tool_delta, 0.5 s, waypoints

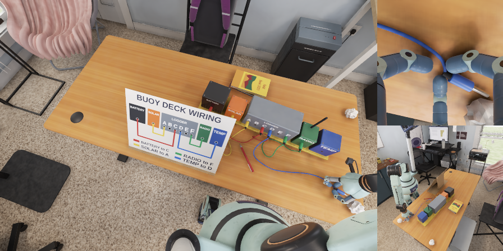R 618 814 65, -9 100 0, 84 7 -54, 18, tips 0 -18 133, 14 8 133, -15 8 134. Base. Head 17 66. Camera 817, 0 92 40, 100 0 0

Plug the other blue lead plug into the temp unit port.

R500500500500500500485t500499500i480492483m521490483 B500500500
